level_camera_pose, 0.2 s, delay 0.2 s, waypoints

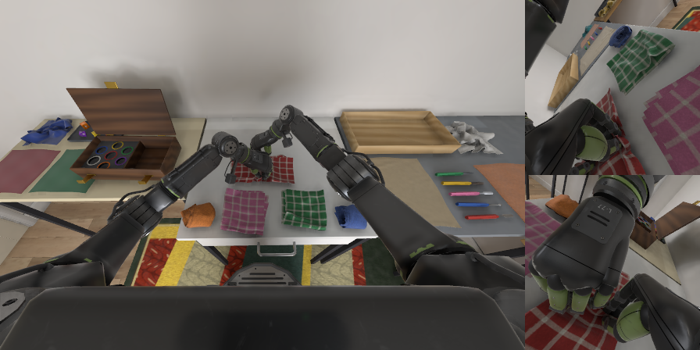R -9 567 473, -1 100 -7, -100 -1 1, 0, tips 16 34 124, 22 49 125, 4 49 124, -13 47 121, -28 49 109. L -1 565 389, 3 99 17, -100 2 1, 0, tips 14 -38 125, 22 -53 126, 4 -50 127, -13 -47 122, -28 -49 109. Base. Head 0 55. Camera 1362, 0 82 57, 100 0 0
R498642368499600493400499501000t500500500i500500500m500500500r500500500l500500500 L500641347503599517400502501000t500500500i500500500m500500500r500500500l500500500 B500500500 E500500

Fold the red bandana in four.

R498640368500600493400500500000t501517495i497489495m501496499r500501500l500501500 L500640347502599516400502500000t503479492i499511496m501508496r500499500l500499500 E499500
